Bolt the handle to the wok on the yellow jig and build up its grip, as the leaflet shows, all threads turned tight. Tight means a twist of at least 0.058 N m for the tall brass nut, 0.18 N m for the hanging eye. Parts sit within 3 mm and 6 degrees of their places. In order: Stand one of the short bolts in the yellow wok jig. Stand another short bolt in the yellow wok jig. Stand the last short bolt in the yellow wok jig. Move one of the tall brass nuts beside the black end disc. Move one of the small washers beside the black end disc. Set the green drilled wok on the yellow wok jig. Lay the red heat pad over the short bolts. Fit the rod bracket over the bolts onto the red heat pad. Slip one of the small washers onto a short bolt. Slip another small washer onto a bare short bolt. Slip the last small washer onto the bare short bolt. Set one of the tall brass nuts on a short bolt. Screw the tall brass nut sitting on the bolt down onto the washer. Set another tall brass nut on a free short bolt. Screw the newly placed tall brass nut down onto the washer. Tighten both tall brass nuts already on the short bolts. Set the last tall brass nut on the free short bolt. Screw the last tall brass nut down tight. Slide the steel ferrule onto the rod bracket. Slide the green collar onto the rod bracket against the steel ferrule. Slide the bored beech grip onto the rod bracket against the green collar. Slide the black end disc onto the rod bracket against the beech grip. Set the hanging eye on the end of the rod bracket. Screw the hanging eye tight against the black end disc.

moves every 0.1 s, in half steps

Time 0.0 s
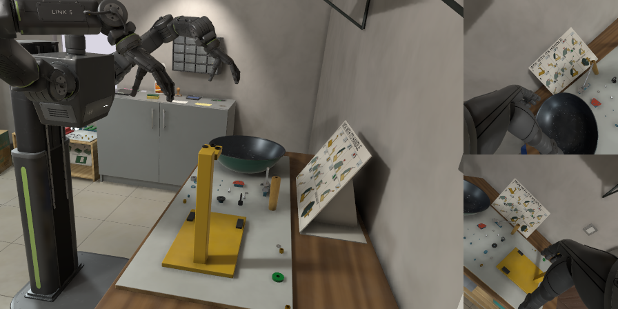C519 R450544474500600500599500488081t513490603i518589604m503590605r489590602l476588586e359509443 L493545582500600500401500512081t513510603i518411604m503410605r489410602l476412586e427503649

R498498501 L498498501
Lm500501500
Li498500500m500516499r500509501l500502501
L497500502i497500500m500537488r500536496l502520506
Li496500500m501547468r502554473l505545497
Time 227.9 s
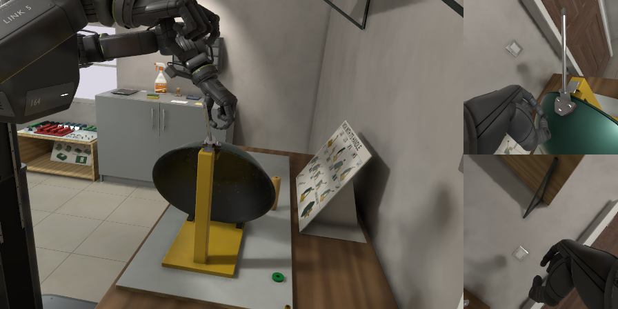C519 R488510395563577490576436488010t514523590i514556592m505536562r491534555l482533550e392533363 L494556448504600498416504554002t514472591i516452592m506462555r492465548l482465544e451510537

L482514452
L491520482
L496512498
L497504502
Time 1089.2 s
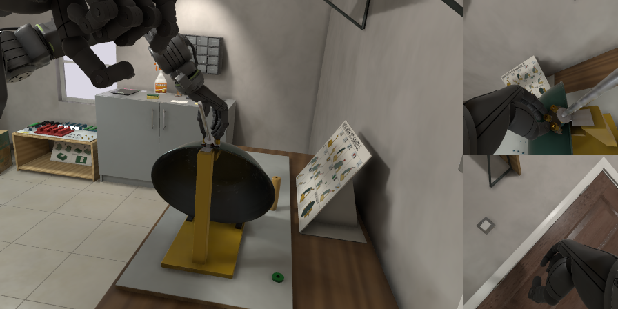C519 R483510320563577491576436489011t514523591i514556592m505536562r492534555l483533550e384526285 L491559444500600500408500460012t512472604i518448606m504448605r489447602l477446592e429496497

L497500499i500507499r500505500l500506500
Li500507499m500505499r500505500l500506500
L497502499t500501500i500502499m500506500r500505500l500506500
L497502499500510500500r500505500l500505500
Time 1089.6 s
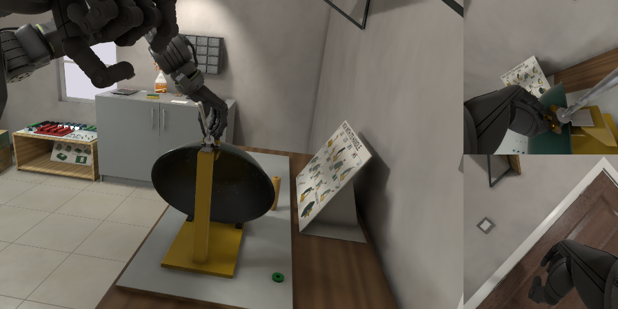C519 R483510320563577491576436489011t514523591i514556592m505536562r492534555l483533550e384526285 L491559444500600500408500460005t512471605i518451606m504454605r489453602l477452592e429496497

L497500499500532500500t501498499i499503499m500499500r500506500l500505500
L497500499500554500500t501493498i499506498m500498499
L498498501500568500500t502490498i499508498m500499499
L498498501500572500500t501492498e476518543
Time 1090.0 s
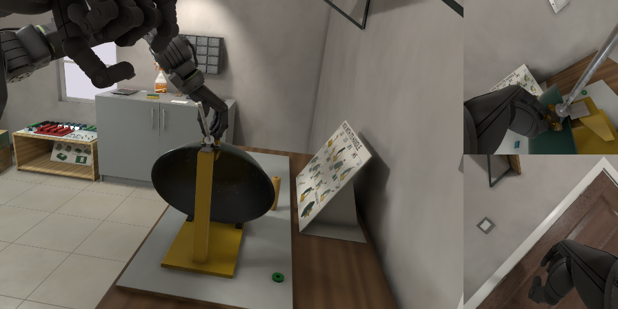C519 R483510320563577491576436489011t514523591i514556592m505536562r492534555l483533550e384526285 L491559443499600500401499484004t512469604i518450606m504455605r489459602l477457592e427498503

L498498501499574498500
L499498498499574498500
L499498498499574498500t502496499
L497498499499566498500
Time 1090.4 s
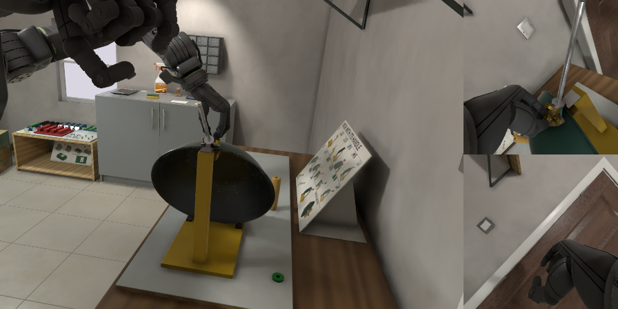C519 R483510320563577491576436489011t514523591i514556592m505536562r492534555l483533550e384526285 L491559444499600500404499527002t511467604i517450606m504456604r489459602l477457592e423502509

L497498499499542498500
hold
L496500498500506500500
hold
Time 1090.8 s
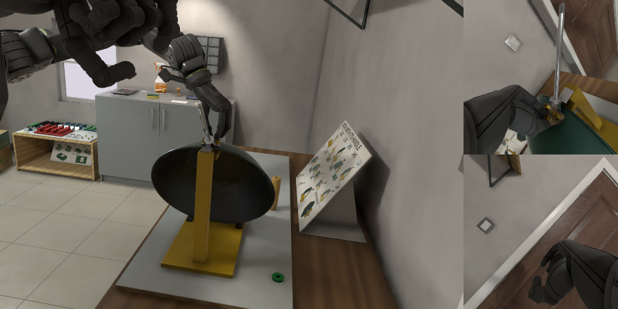C519 R483510320563577491576436489011t514523591i514556592m505536562r492534555l483533550e384526285 L492559444500600500411500545002t512468604i517451606m504456604r489459602l477457592e422504511

hold
L494498499i500507498
Lt501498499i500503499
L494492499t500501500i500499500
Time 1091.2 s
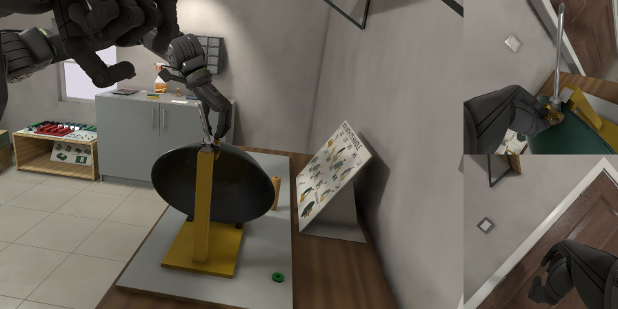C519 R483510320563577491576436489011t514523591i514556592m505536562r492534555l483533550e384526285 L491559444500600500411500545002t512468604i517450606m504456604r489459602l477457592e422504512

L496488501i500499500m500499500r500499500l500499500
L496484501501494502500t500502500i500498500m500497500r500497500l500497500
L496484501500484500500t500503500i500498500m500496500r500496500l500496500
L497490499500456500500t500504500i500497499m500496500r500496500l500496500e508476480
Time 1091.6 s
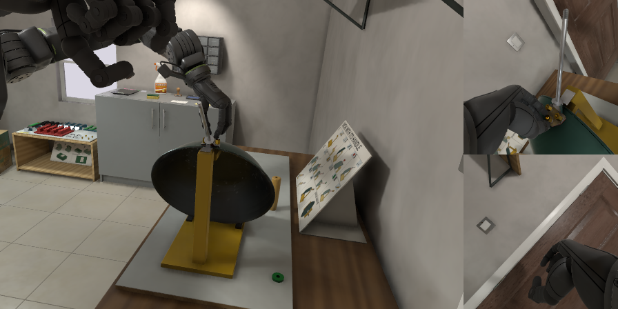C519 R483510320563577491576436489011t514523591i514556592m505536562r492534555l483533550e384526285 L491557444500600500408500540008t511471604i517447607m504453604r489456602l477454592e421503511

L497494499500426500500m500496500r500495500l500495500e518464462
L497496499500402500500t501502500i500500499r500492500l500494500
L496500498502394499500m500498501
L497502499502404499500i500502500m500498501l500495500
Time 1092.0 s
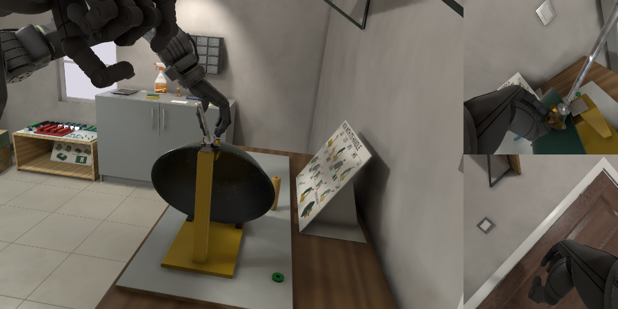C519 R483510320563577491576436489011t514523591i514556592m505536562r492534555l483533550e384526285 L491556444499600500401499487012t512473604i517447605m504449605r489448602l477448592e425498505

L496506501502422499500e532480440
L497510502502452499500
L497512502
L497508502500492500500
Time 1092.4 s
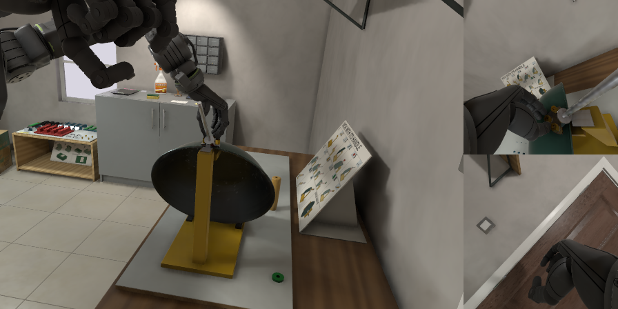C519 R483510320563577491576436489011t514523591i514556592m505536562r492534555l483533550e384526285 L491558444500600500408500461012t512472604i517448606m504448605r489447602l477446592e429495497

L497504502
Lt501501501
hold
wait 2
L498500501500520500500t501495500i500506500m500505500r500505500l500506500
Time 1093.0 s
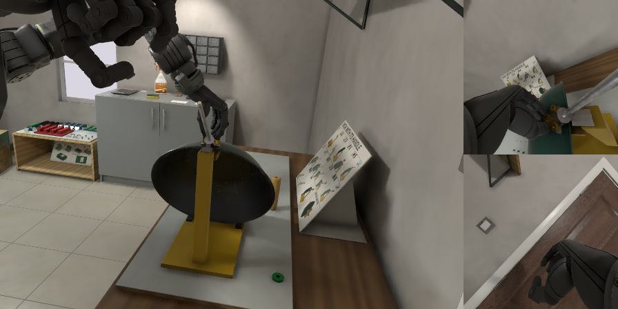C519 R483510320563577491576436489011t514523591i514556592m505536562r492534555l483533550e384526285 L491558444500600500408500460012t512473605i517448606m504448605r489447602l477446592e429495497

L497502499500536500500
L497502499500534500500t501495500i500507500m500505500r500505500l500506499
L498502501500524500500t500500499i500501499m500505500r500505500l500506499
L498500501500532500500m500505500r500505500e489506519
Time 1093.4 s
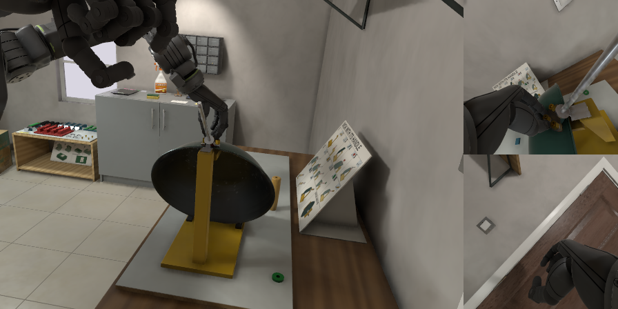C519 R483510320563577491576436489011t514523591i514556592m505536562r492534555l483533550e384526285 L491559443500600500403500476005t512470605i518450607m504454605r489453602l476453592e427497501

L498500501500552500500t500496499i500507498m500500499r500507500l500506500
L498498501499570498500t501491498i500509498m500500499
L498498501499578498500t501489498i500510498
L498498501499580498500e480522535
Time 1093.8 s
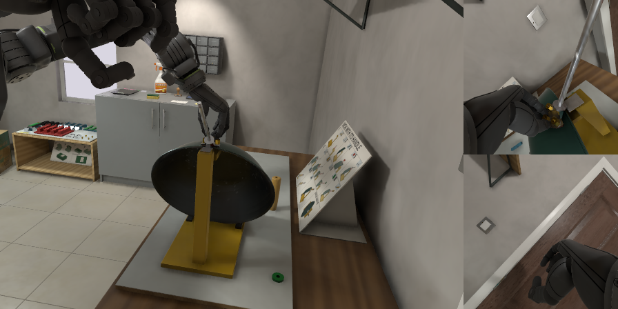C519 R483510320563577491576436489011t514523591i514556592m505536562r492534555l483533550e384526285 L491559443499600500401499511002t512468604i518451607m504455605r489460602l476458592e424500507

L498498501499574498500i499510497
L498498501499552498500t502493498
L498500501499528498500t503495498i499509497
Lt503496498i499508497m500499500
